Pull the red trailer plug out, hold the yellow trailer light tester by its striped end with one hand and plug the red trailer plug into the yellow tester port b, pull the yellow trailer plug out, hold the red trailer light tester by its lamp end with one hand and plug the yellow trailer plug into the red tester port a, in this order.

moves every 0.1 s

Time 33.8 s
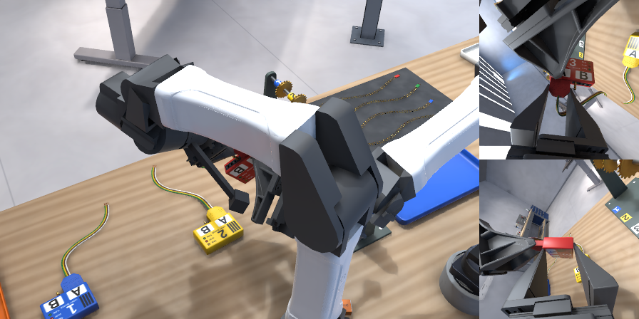C544 R506644402435525572568560541050 L500639401554551567438578491034

R511520513509507493500 L487493508509498508500
R519533524513510486500 L477485513515496512500
R526545534517513480500 L468478519521496517500
R531552538520515476500 L461473521525495519500
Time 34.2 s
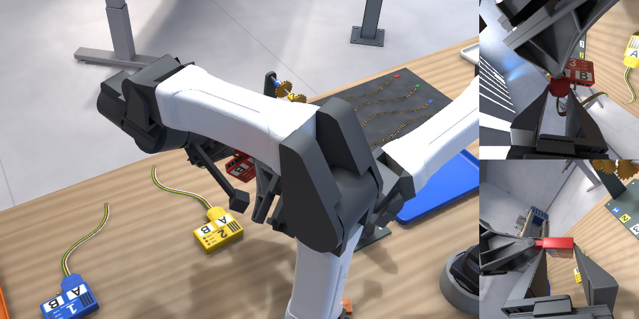C544 R506644403436524573569560541050 L500639402554551567438578491034

R533556541521516474500 L455469522528494521500
R534550541519515476500 L449470520
R533542539516514480500 L445472516524493522500
R530534531512510485500 L448477510517494518500
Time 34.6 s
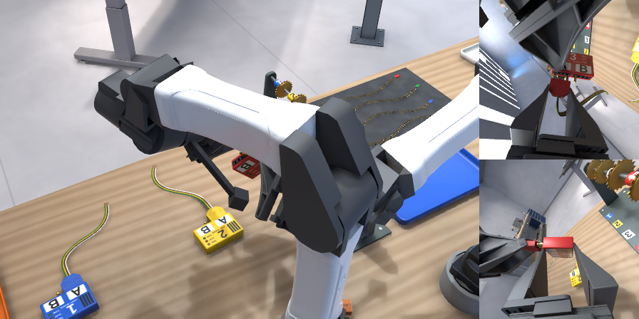C544 R510647407442524578575553540050 L496636404551546573436577496034

R524520522507506493500 L455484503509496514500
R509490506499500507500 L484497498498502503500
R499465495493496518500 L501511494490505496500
R494450492490495523500 L503515492488505495500
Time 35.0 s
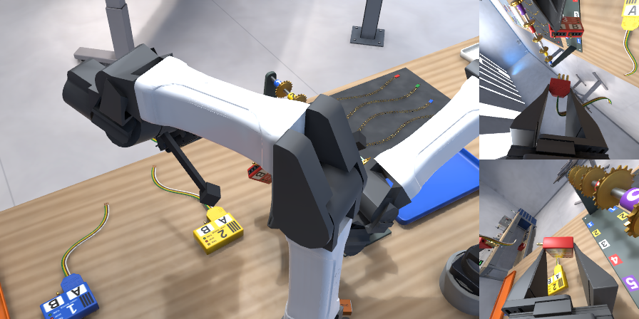C544 R514655411445526579579545540050 L488633404546547575431572498034

R492442489489495524500 L501513493490505499500
R493448488490495520500
R495463490 L500506497495503502500
hold
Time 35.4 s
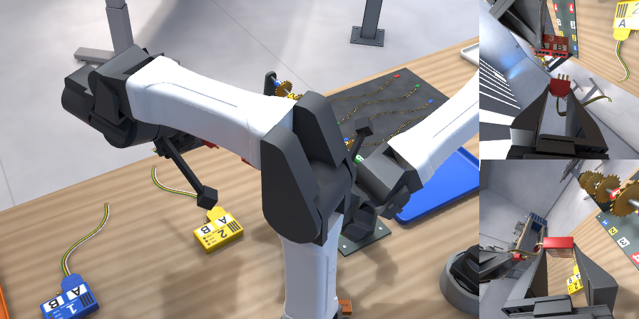C544 R513645409440522577571559539050 L488635403548550572431572495034

hold
hold
hold
hold
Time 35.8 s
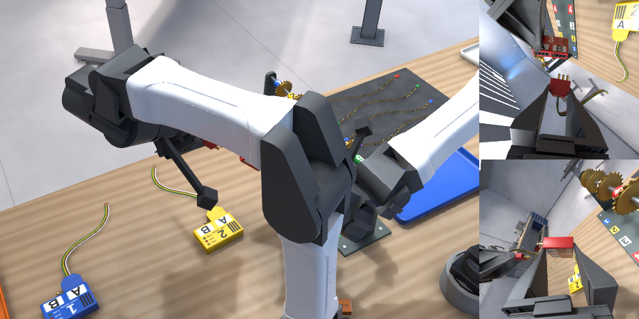C544 R512645409439522576570560539050 L488635403548551571431572495034

hold
hold
hold
hold
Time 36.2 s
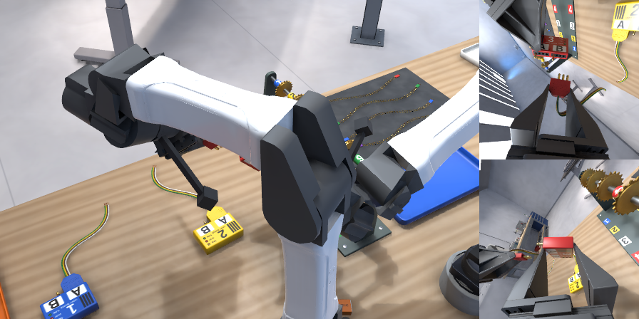C544 R512645409439522576570560539050 L488635403548551571431572495034

hold
hold
hold
hold
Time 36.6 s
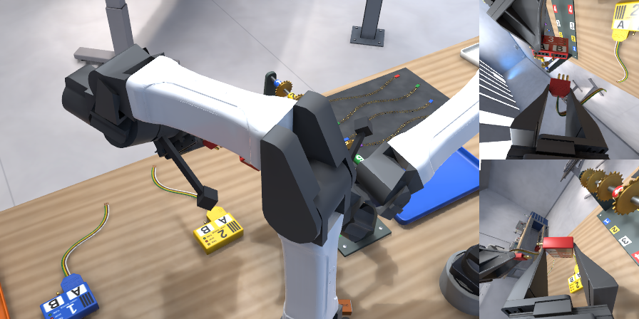C544 R512645409439522576570560539050 L488635403548551571431572495034

hold
R495473485490492503500 L494485495499495508500
R491463476482486501500 L489469490499488515500
R490455478471484503500 L486449481499479521500
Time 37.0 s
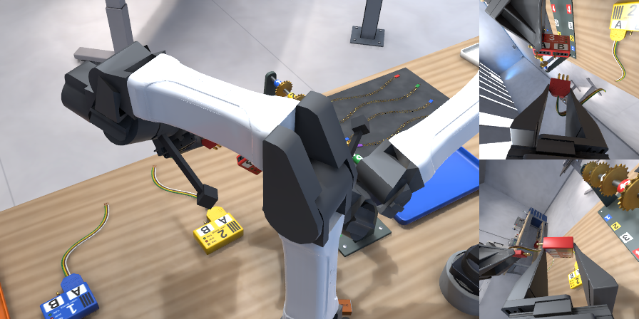C544 R510645407436527572569561539050 L487634402544554571429570491034

R494449485460486508500 L486430472500471526500
R503452493452492513500 L486420465501464529500
R510461498448498515500 L488422462501461527500
R514473496446503517500 L490433462501460522500
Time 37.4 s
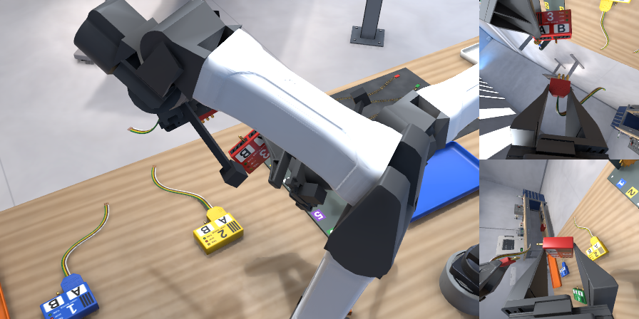C544 R509633403426543552559579518050 L486613392507559580418549471034

R516482496445507517500 L489445464501461517500
R517486491445510517500 L487457468502465513500
R517483484444511518500 L487465474503470511500
R517476471443511519500 L488475482
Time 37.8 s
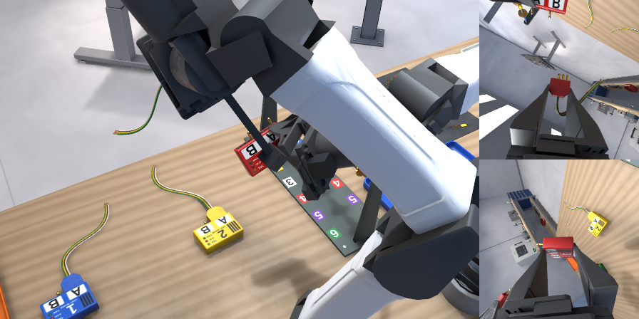C544 R512634401424554536549584477050 L485602384477557579424540449034

R516469460441511520500
R511461450439510521500
R505460442438509521500
R501474432438508516500 L492490498
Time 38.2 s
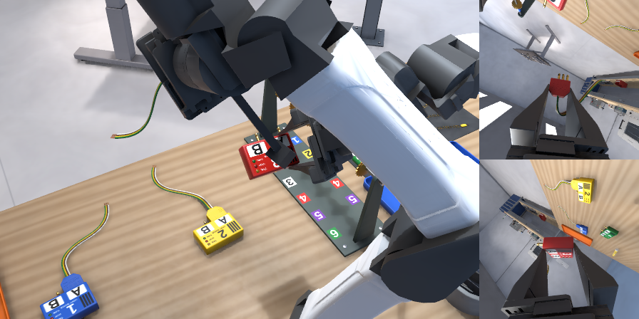C544 R515631391419555517533568435050 L485601382472557577427540444034

R497494424440508509500
R495518424444508499500
R492540429450509491500
R486565446460509483500
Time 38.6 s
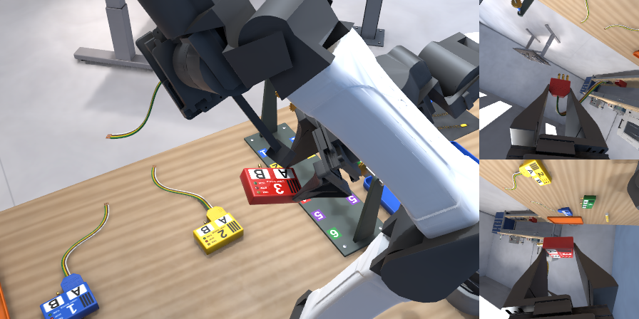C544 R515632376417556499526537411050 L485600382471557577427539444034

R483589466470510477500
R485601484479509474500
R489600498485509473500
R493592509489510475500
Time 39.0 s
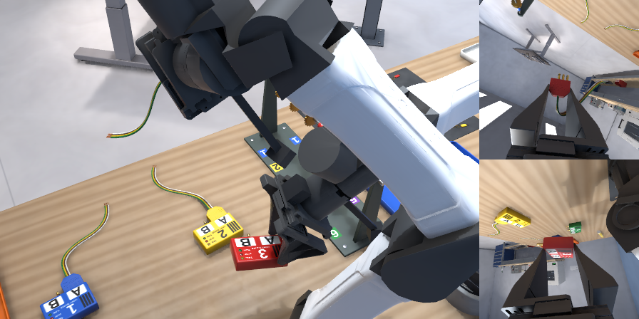C544 R510663368434574492523510403050 L485600382471557577427539444034

R495579510491509479500
R495554505491506488500
R495529499491503496500
R494513495
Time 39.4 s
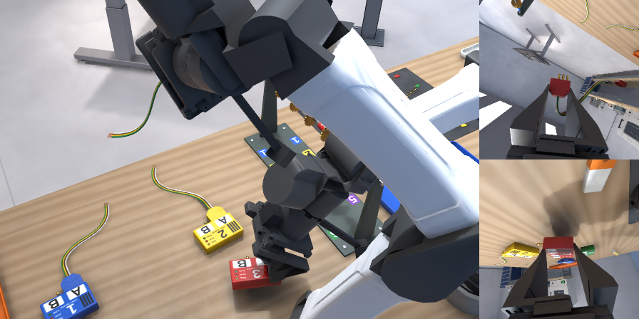C544 R509679372444583492517503402050 L485600382471557577427539444034

R493509493
R493507494
R492505495495501505500
hold
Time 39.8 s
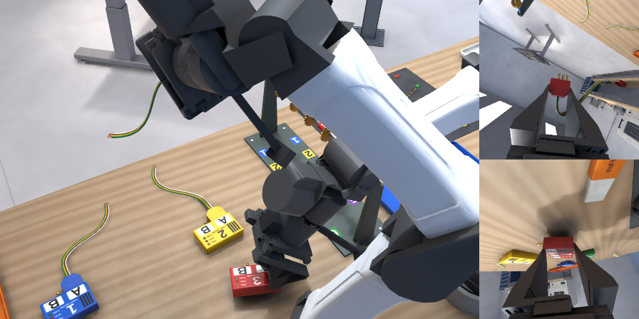C544 R510683371444583491518501402050 L485600382471557577427539444034

R493500496
hold
hold
hold
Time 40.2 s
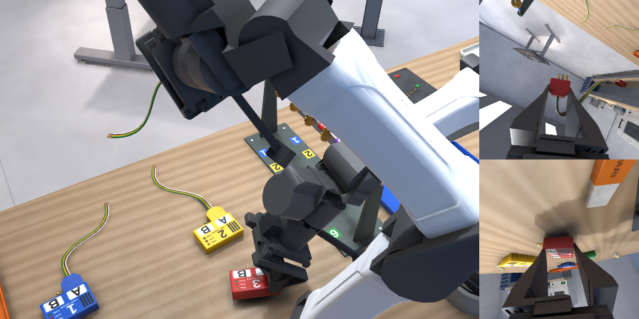C544 R509685371444582490517500402050 L485600382471557577427539444034

hold
R494492497497500503518
R495492497
hold
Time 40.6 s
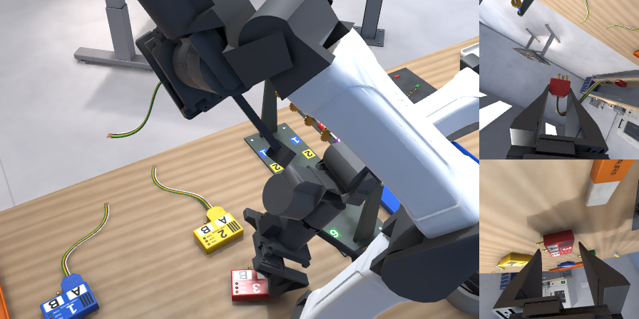C544 R509685371443582490517500402068 L485600382471557577427539444034

R496490498
R497482498
R498472499
R499463499
R495456500497500503500
R475463505495496508500
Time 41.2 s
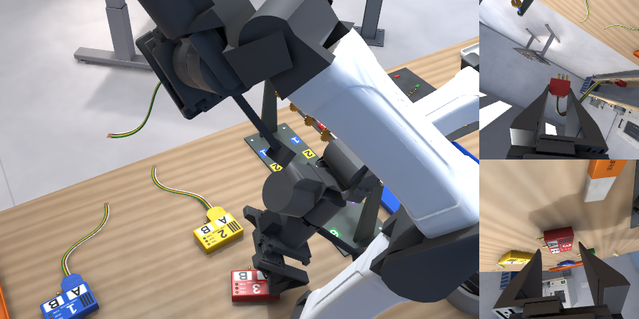C544 R509682371443582490517500402068 L485600382471557577427539444034

R454475515492491513500
R446489539492484513500
R445500562493478511500
R458508575495472507500
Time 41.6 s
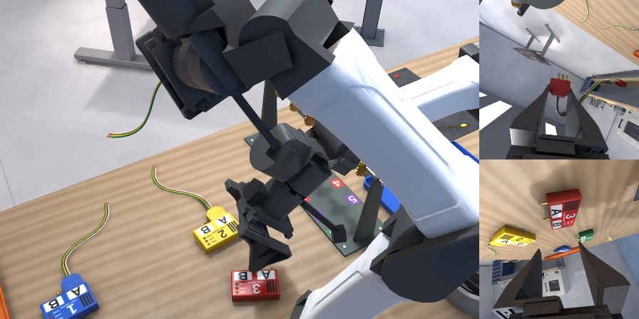C544 R500674375437576482523496403068 L485600382471557577427539444034

R477510575498468504500
R493501559501468504500
R505494538503470504500
R510494517503476503500
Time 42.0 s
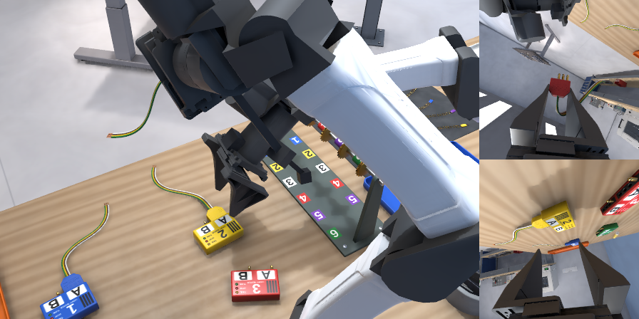C544 R490674402438572469543498410068 L485600382471557577427539444034

R512497501
hold
hold
hold
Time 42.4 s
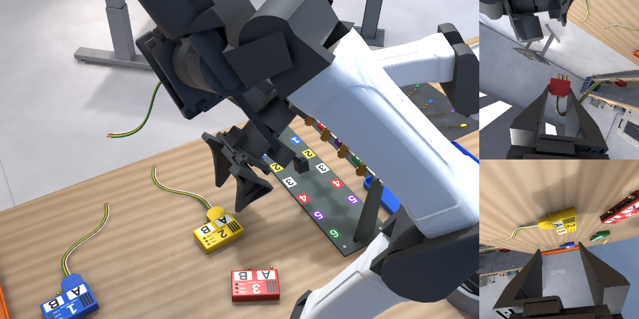C544 R492674404441571463554501416068 L485600382471557577427539444034

hold
hold
R504511487500495499500
R501526480501493498500
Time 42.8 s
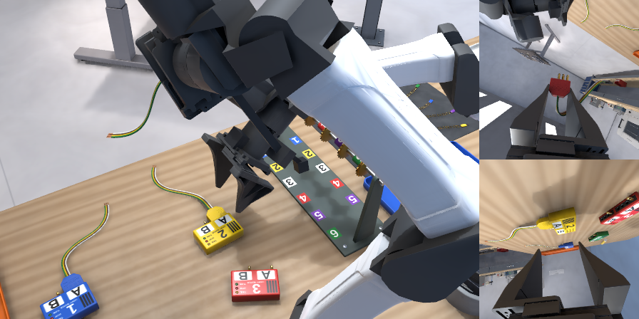C544 R492674403441571462555501417068 L485600382471557577427539444034

R499538478504493498500
R498546479506493498500
R498552484506494497500
R500551491
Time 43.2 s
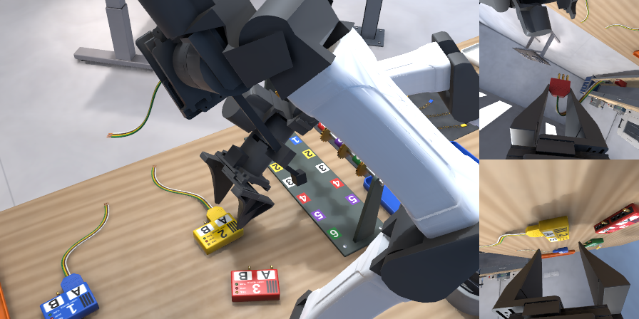C544 R492681397444573460560503420068 L485600382471557577427539444034

R502547499505498496500
R503541503
R501533503504500498500
hold
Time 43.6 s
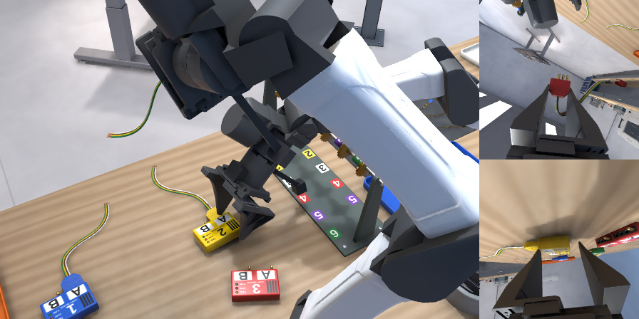C544 R492687397445574461561504421068 L485600382471557577427539444034

R501524501
hold
hold
hold
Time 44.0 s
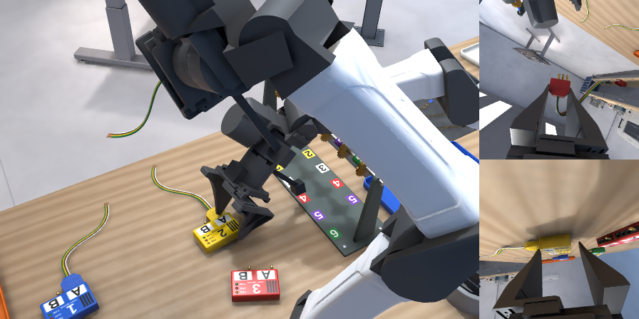C544 R492687397445574462561504421068 L485600382471557577427539444034

R504523502499501496500
R504523504497502495500
R504522504496502494500
hold
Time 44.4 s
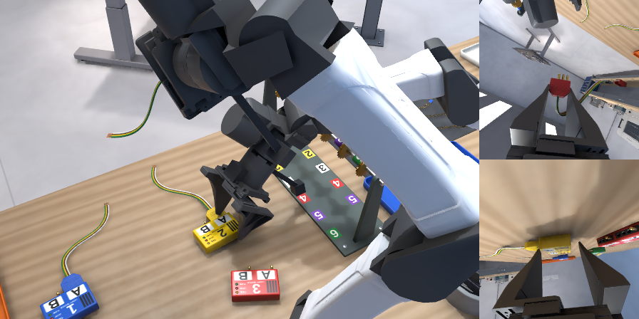C544 R492687398445574461560504420068 L485600382471557577427539444034

hold
hold
R507523502
R508523502
R508524502498501493500
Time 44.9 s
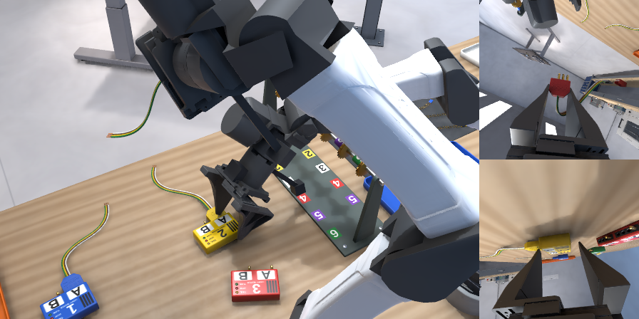C544 R492687398445574461560503420068 L485600382471556577427539444034

hold
hold
hold
R509524502
R510525502498501492500
R511525502
hold
hold
R512526502498501491500
R513526502
R514526502498501490500
hold
hold
R509524502498501493500
R505522502498501495500
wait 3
R503513501496501495460 L488512503498495495500
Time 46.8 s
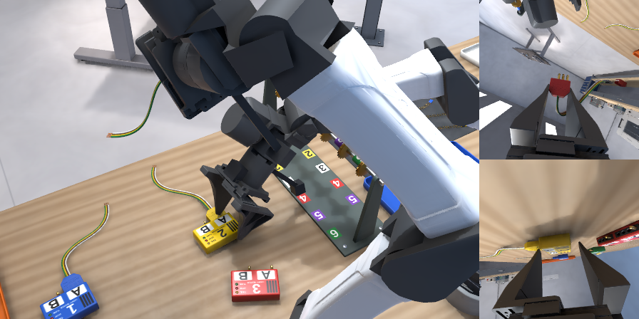C544 R491687398445573461560503420068 L484600382471556577427539444034

R501505501495502494460 L483533506494493485500
R501504501494502494460 L479554509491491476500
R502502499495501495460 L476573511487489468500
R501498498496500497490 L480579513485489465500
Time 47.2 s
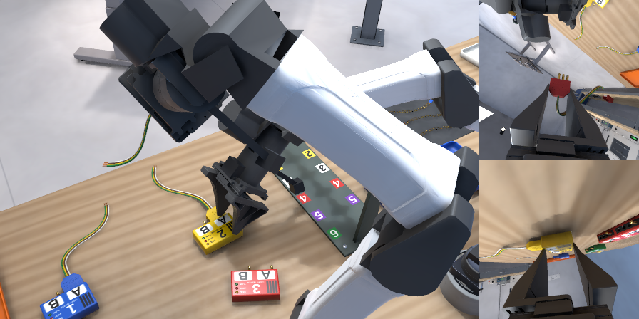C544 R491686398445573460559500419049 L482610383478566572438548438034

R502498499497500497490 L485579515485489466500
R500491500497500499490 L490578514485489468500
R498483500498499501500 L493577512485488469500
R498474500506491506500 L494574509485487471500
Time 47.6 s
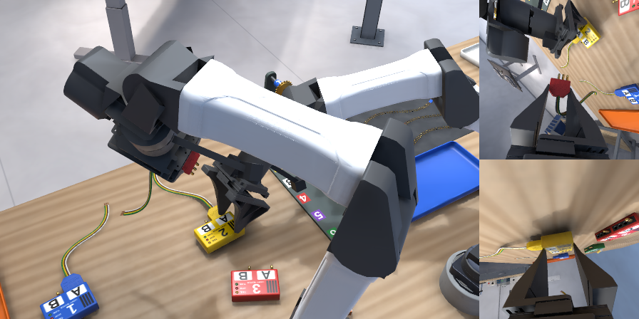C544 R491684398446574460559499419049 L479633386500580560461555426034

R498464500515481513500 L495568508486488474500
R492457501523473521500 L499556509489490477500
R488453504528468526500 L502542511494492481500
R486448504531465529500 L502528510497494486500
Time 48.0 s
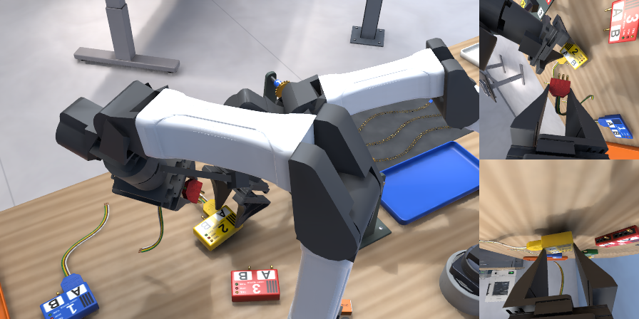C544 R490681399446574460573518434049 L480651388517585550484553416034

R487443505532463529500
R489440507533463529500
R489440510534463528500
R492443516535465527500
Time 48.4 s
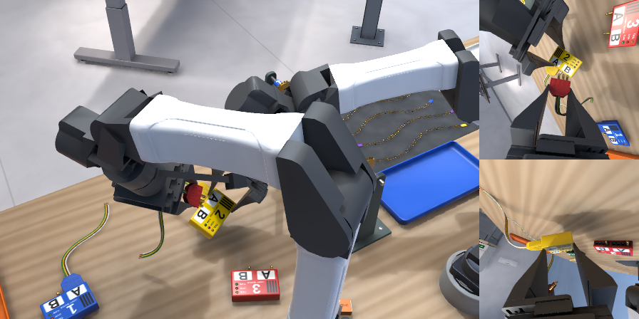C544 R488673401444573462582544463049 L480653388519585549488552415034

R493445521535466525500
R497450522534468523500
R496449521532471521500
R498452517528475519500
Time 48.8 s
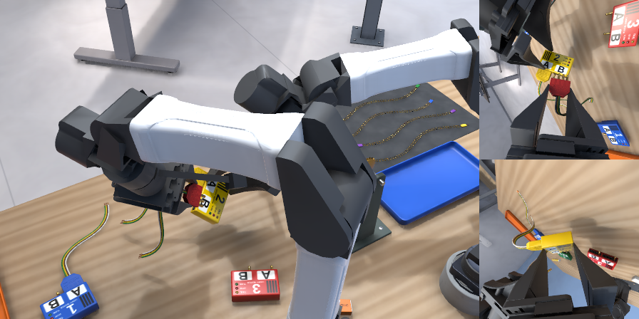C544 R487666405442574465578562502049 L480653388519585549488552415034

R499454517523479517500
R500460515517485513500
hold
hold
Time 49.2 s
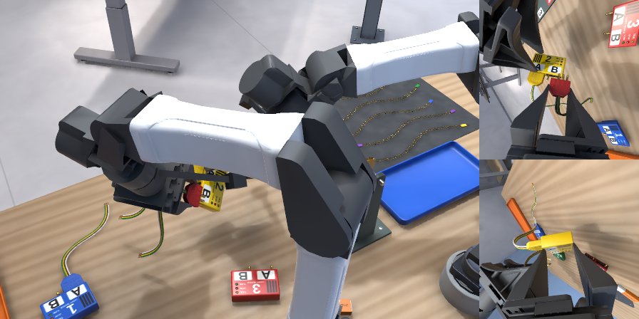C544 R487661407441574467569567526049 L480653388519585549488552415034

hold
hold
hold
hold
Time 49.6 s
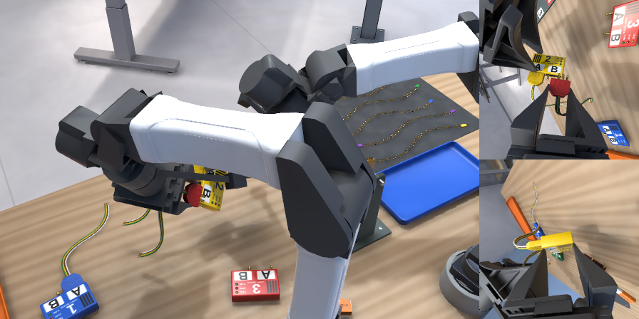C544 R487661407441574467568567529049 L480653388519585549488552415034

hold
hold
hold
hold
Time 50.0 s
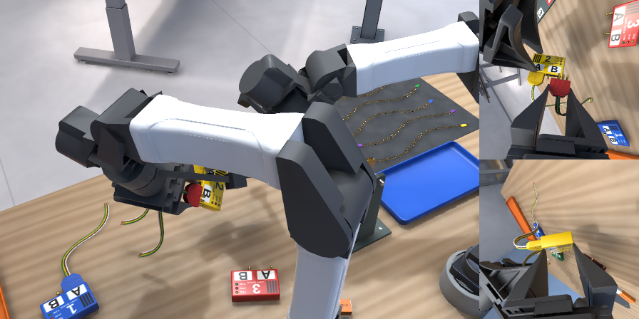C544 R487661407441574467568567529049 L480653388519585549488552415034

hold
hold
hold
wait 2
L496504510497499496500
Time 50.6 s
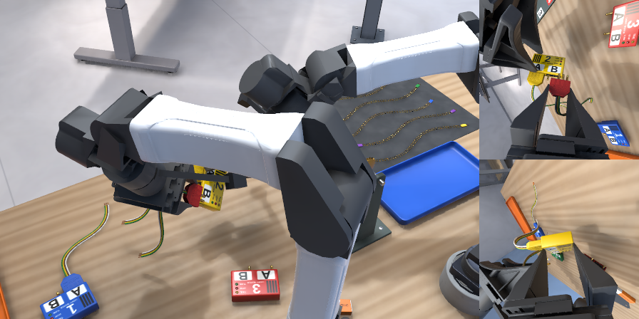C544 R487661407441574467568567529049 L480653388519585549488552415034

L491505514492498495500
L487509519490498494500
L485512521489497495500
L489518516491497496500
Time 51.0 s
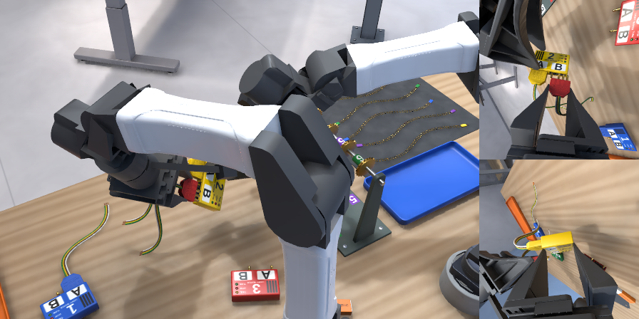C544 R487661407441574467568567529049 L477654392522586546489549414034

L493523512
L495521508
hold
hold
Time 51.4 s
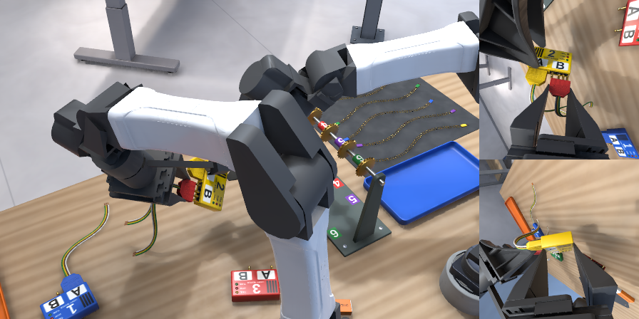C544 R487661407442575467569566529049 L476658395525587542493545411034

hold
hold
hold
hold
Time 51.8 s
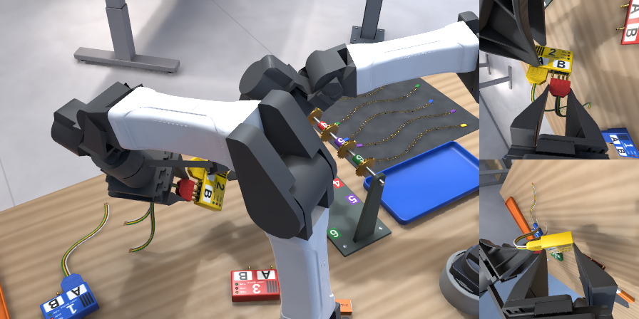C544 R487661407442575467569566529049 L475658396524587542493545411034

hold
hold
hold
hold
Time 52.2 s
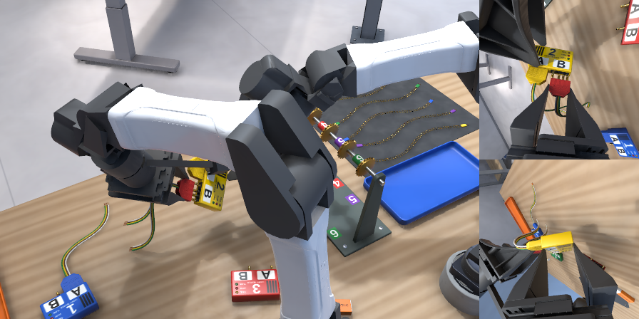C544 R487661407442575467569566529049 L475658396524587542493545411034

L498509501498499500500
R498471505503499508500 L498503501499498501500
R497470504505497509500 L499497501500497503500
R497469504 L499495501500496503500
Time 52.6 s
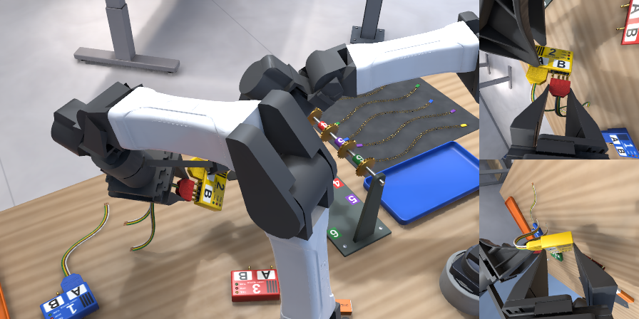C544 R487661407442575467569566530049 L475659396524587542493545411034

hold
hold
R497469504
hold
